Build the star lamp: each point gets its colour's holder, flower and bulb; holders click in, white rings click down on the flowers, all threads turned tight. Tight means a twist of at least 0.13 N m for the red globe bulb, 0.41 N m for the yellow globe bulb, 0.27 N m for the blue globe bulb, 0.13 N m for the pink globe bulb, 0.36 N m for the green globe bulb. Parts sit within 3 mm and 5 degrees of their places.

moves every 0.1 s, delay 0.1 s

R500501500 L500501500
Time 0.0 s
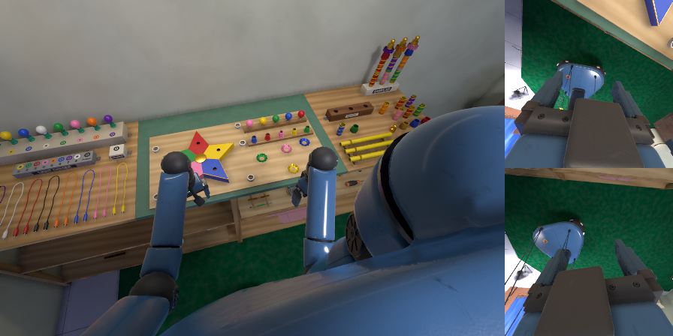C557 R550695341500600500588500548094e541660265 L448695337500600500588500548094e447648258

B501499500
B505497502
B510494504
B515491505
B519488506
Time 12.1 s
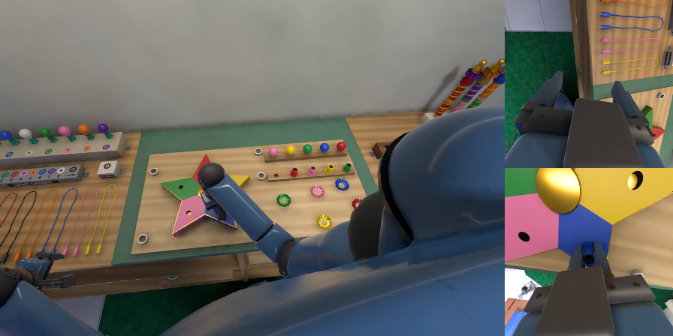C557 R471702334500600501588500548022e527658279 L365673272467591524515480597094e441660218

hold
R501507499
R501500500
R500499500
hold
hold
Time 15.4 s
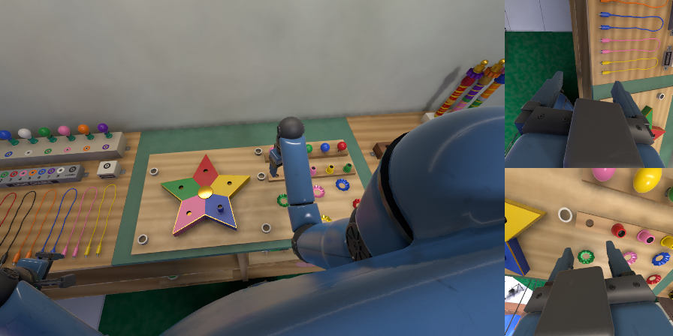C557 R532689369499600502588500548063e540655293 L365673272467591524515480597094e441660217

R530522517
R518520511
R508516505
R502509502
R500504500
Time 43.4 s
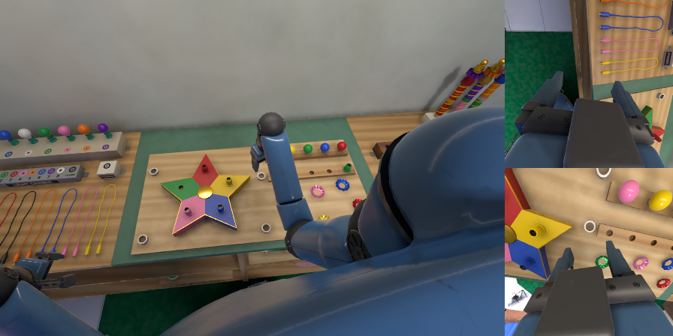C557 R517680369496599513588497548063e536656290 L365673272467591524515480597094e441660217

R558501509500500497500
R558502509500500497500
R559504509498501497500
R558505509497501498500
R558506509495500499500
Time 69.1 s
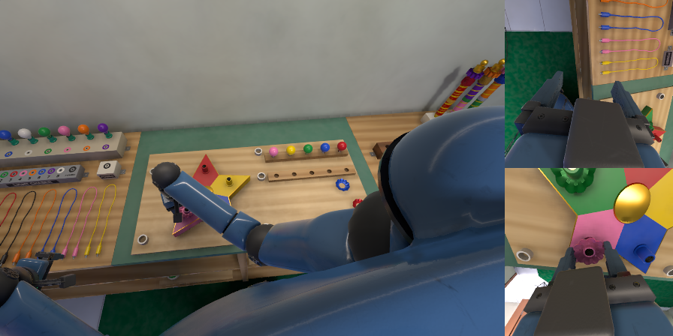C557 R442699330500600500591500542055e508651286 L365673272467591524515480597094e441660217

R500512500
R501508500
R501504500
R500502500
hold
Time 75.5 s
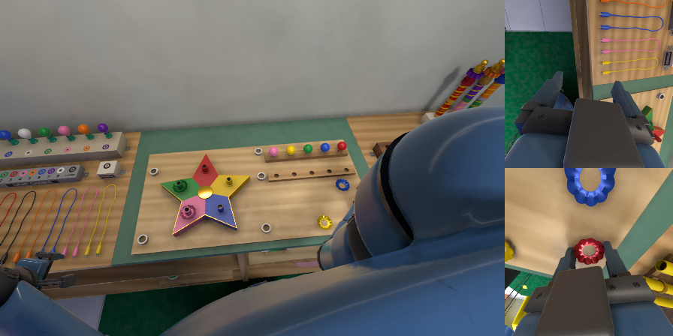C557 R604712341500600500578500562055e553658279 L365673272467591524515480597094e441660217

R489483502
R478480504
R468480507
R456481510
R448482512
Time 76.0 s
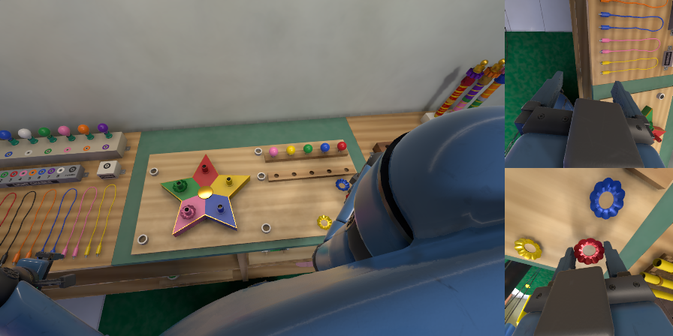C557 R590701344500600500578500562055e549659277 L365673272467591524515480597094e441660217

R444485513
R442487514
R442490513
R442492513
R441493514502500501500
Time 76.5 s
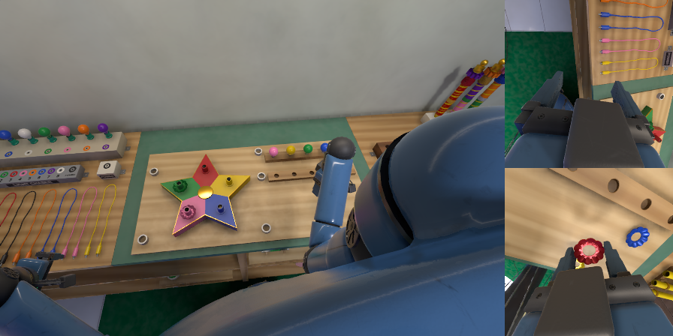C557 R558694351501600500578500562055e543659276 L365673272467591524515480597094e441660217

R441494515503500501500
R441495515502500501500
R440496515
R440497515500500501500
R441498514499500501500
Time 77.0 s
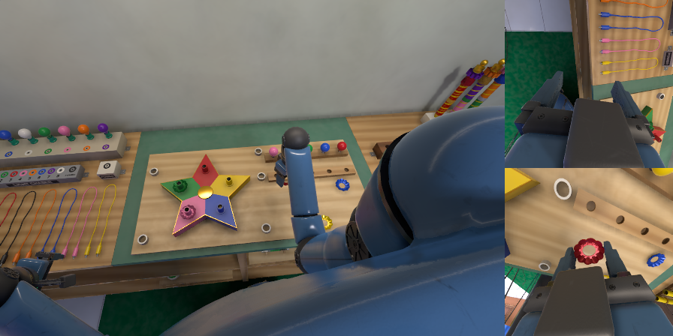C557 R525690359501600502578498562055e538658283 L365673272467591524515480597094e441660217

R441499514498500501500
R440500514
R440500514499500500500
R440500515
R440500515
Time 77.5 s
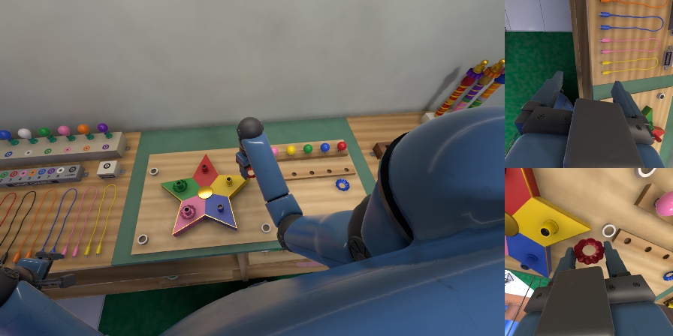C557 R492690367501600500578499562055e525652297 L365673272467591524515480597094e441660217

R441501515
R440501515
R441502514
R449504512
R459506510
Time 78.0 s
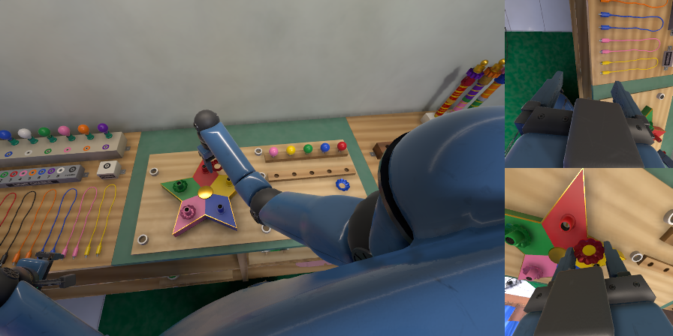C557 R461690374501600500578499562055e508640310 L365673272467591524515480597094e441660217

R471508508
R483509505
R493506503
hold
hold
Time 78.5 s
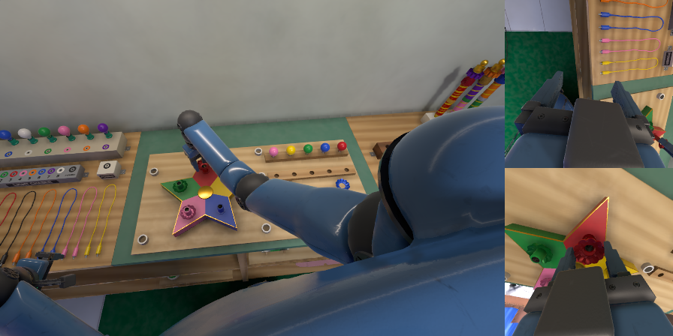C557 R452693376501600500578499562055e502635314 L365673272467591524515480597094e441660217

R501504500500500501500
R500507500
R500510500
R500512500
R501515500
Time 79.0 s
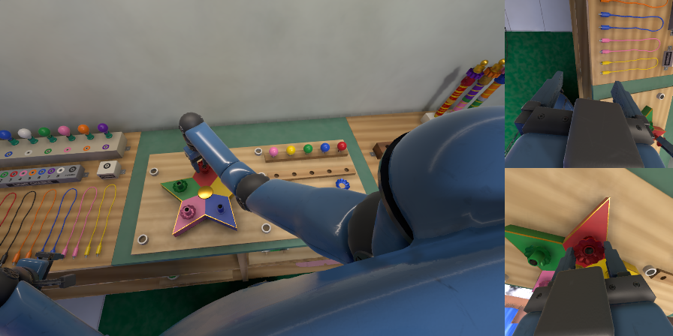C557 R452697376500600500578500562055e502635314 L365673272467591524515480597094e441660217

R500515500
R500512500
R500508500
hold
hold
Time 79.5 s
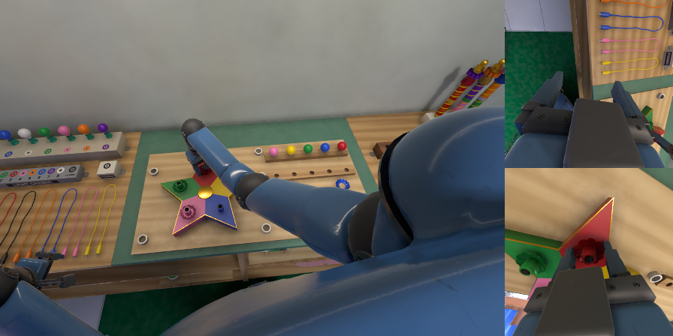C557 R452702376500600500578500562055e502634314 L365673272467591524515480597094e441660217

R500501500
hold
R500501500500500500517
hold
hold
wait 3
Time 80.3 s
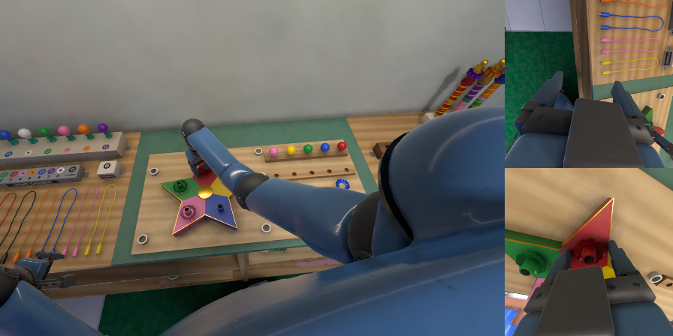C557 R452702376500600500578500562072e502634314 L365673272467591524515480597094e441660217

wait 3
R500500500
R500499500
R500492500
R500484500
R500475500
R500471499
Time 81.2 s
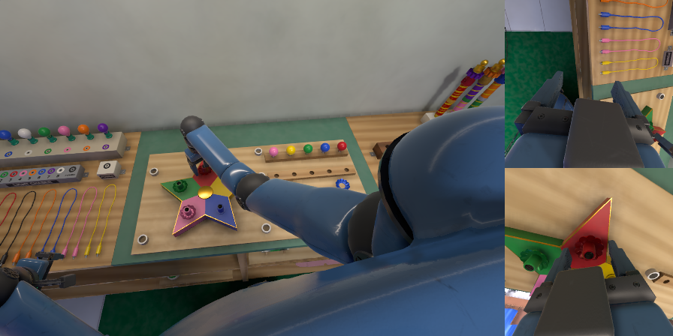C557 R452697376500600500578500562072e502635314 L365673272467591524515480597094e441660217

R500476499
R500485500
R500493501
hold
hold
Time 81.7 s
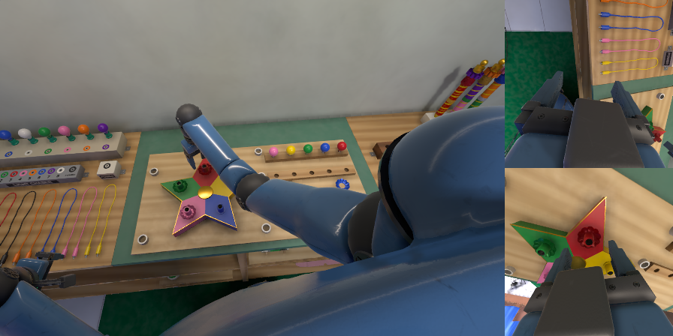C557 R452687376500600500578500562072e502635314 L365673272467591524515480597094e441660217

hold
B501500497
B501500488
B500500476
B499500463
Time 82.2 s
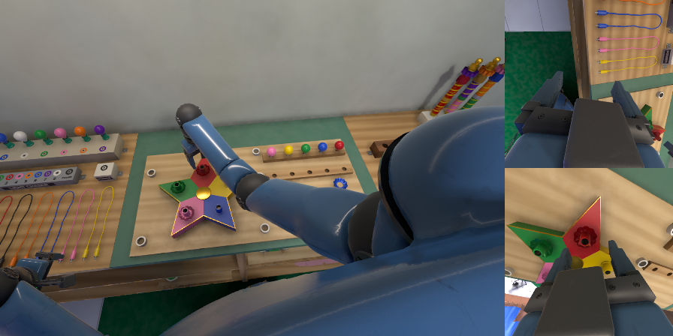C557 R452687376500600500578500562072e502635314 L365673272467591524515480597094e441660218

B500500452
B500500443
B500500435
B500500430
B500500427
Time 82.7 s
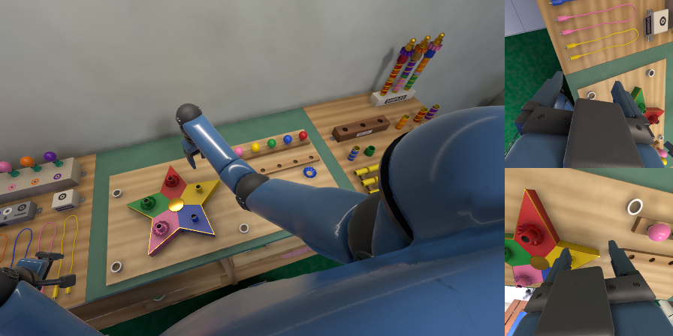C557 R452687376500600500578500562072e502635314 L365673272467591524515480597094e441660217

B500500426
B500500427
B500500431
B500500437
B500500445
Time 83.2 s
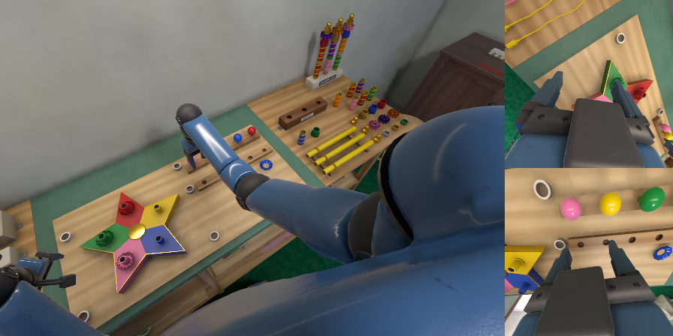C557 R452687376500600500578500562072e502635314 L365673272467591524515480597094e441660217

B500500455
B500500467
B500500478
B500500490
hold
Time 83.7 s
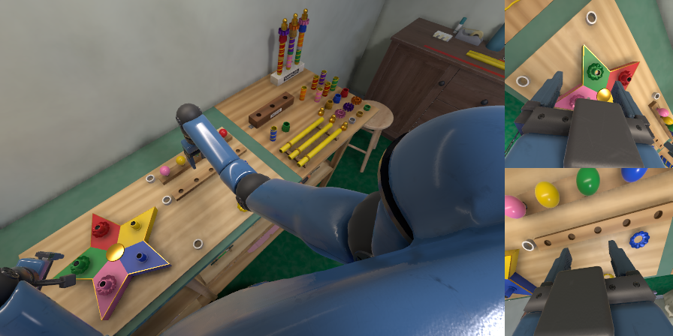C557 R452687376500600500578500562072e502635314 L365673272467591524515480597094e441660217

hold
R506495502500499500521 B500500500
R515490505500497500500
R526494509500496500500
R535502511500495500500
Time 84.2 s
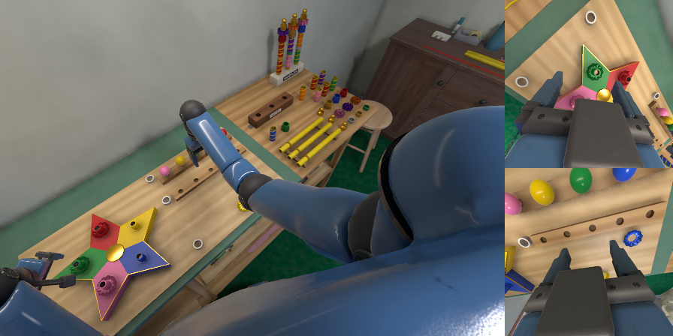C557 R459684379500600500576500565090e505636314 L365673272467591524515480597094e441660217

R543511514500495500500
R547519516500495500500
R545528516500495500500
R540535514500494499500
R530537509500495499500
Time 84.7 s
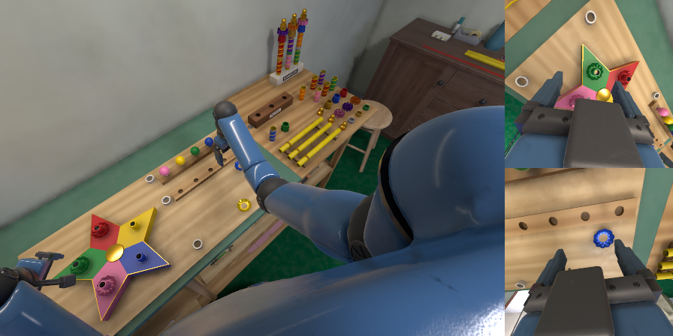C557 R482696387500600500568500573093e517641315 L365673272467591524515480597094e441660217

R518535506501496500500
R509527503501496500500
R504519501500496500500
R501510501
hold
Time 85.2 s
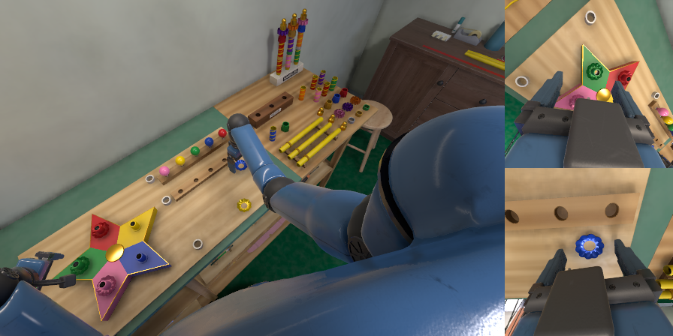C557 R488709388500600499563501577093e520641316 L365673272467591524515480597094e441660217

hold
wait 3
R500501499
hold
hold
hold
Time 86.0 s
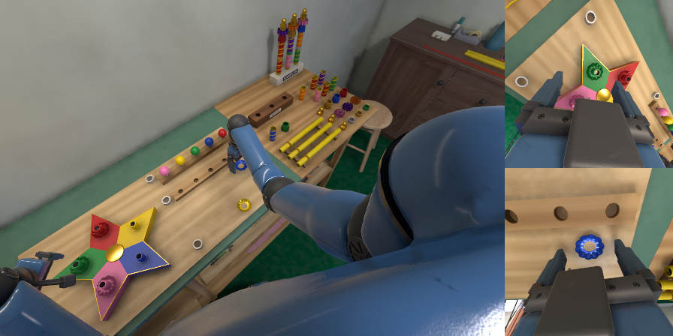C557 R488709388500600500563500577093e519641315 L365673272467591524515480597094e441660217

R500506500501500500460
R501511500501500500460
R501510500500500500460
R500505501
R500503500500500500466
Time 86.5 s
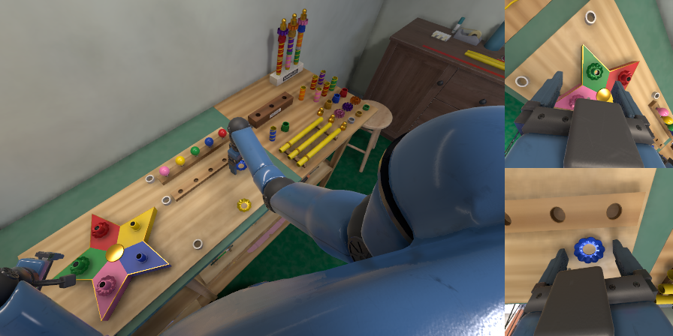C557 R488712388500600500563500577072e519641316 L365673272467591524515480597094e441660217

hold
hold
hold
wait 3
R497492496
R494483492
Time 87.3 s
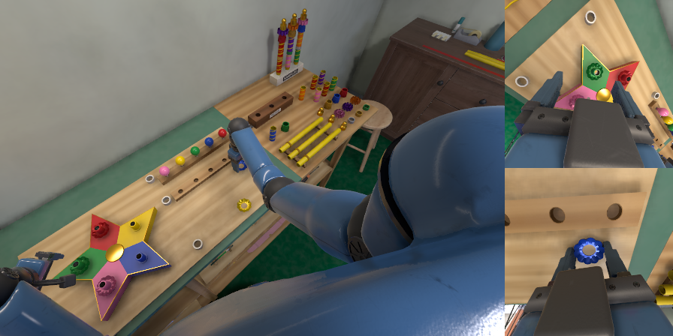C557 R488711388500600500563500577055e519642315 L365673272467591524515480597094e441660217

R487480484
R481480475
R473480466
R468482459
R465485455
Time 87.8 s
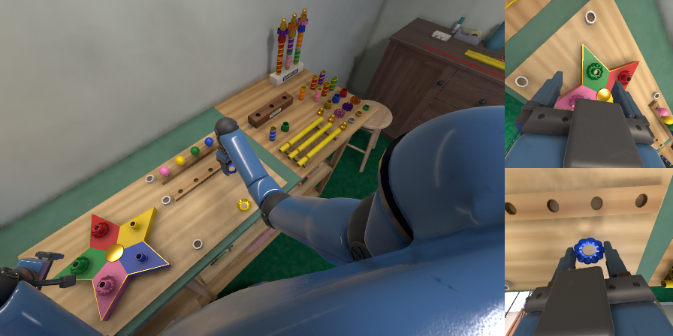C557 R475699372500600501563499577055e517647304 L365673272467591524515480597094e441660217

R465487455
R465490455
R464492455
R464493454
R464494454
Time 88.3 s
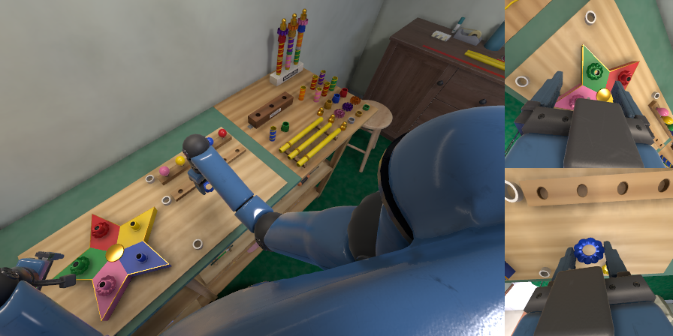C557 R455692347500600501563499577055e512651292 L365673272467591524515480597094e441660217

R464495454
R463496454
R463497454
R464498454
R464498455
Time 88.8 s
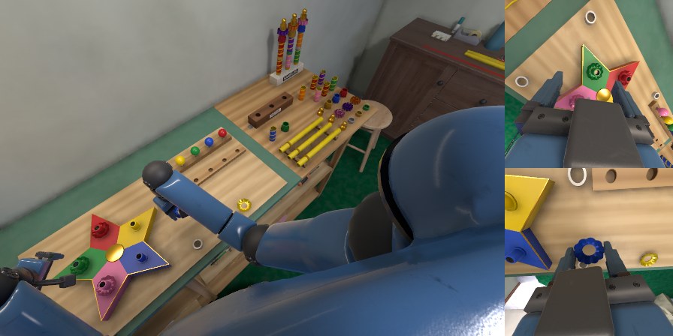C557 R435690321500600501563499577055e504650284 L365673272467591524515480597094e441660217

R464499455
R464500454
R465502455
R469504461
R475506468
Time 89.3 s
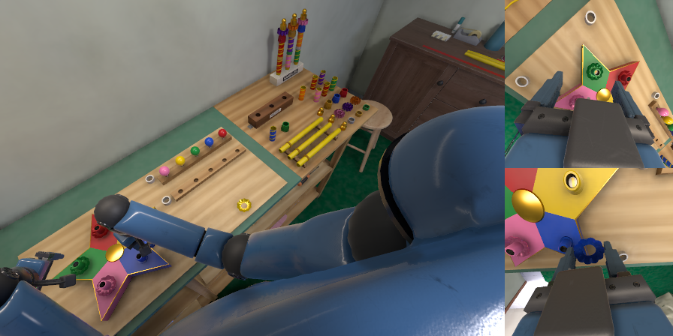C557 R416690297500600501563499577055e492645277 L365673272467591524515480597094e441660217

R483509478
R489509487
R495506494
hold
hold
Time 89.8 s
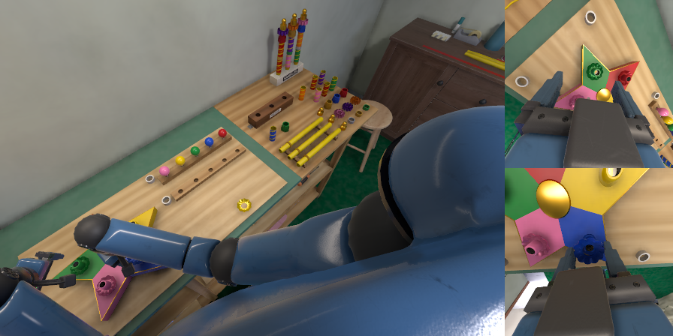C557 R410693290500600501563500577055e489642275 L365673272467591524515480597094e441660217

hold
hold
R500503501
R500506501499500499500
R501510501
R500513500
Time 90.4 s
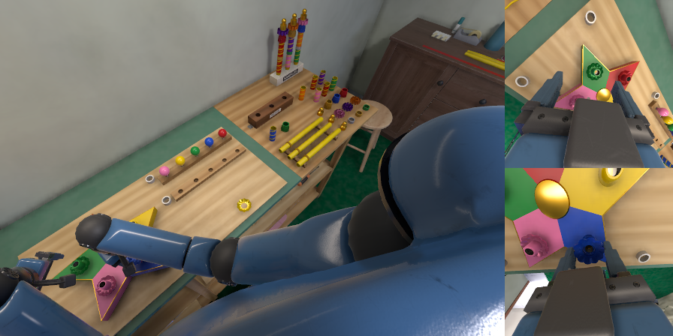C557 R410695290501600500563500577055e488642275 L365673272467591524515480597094e441660217

R500515500
R500515500
R500512500
R500508500
hold
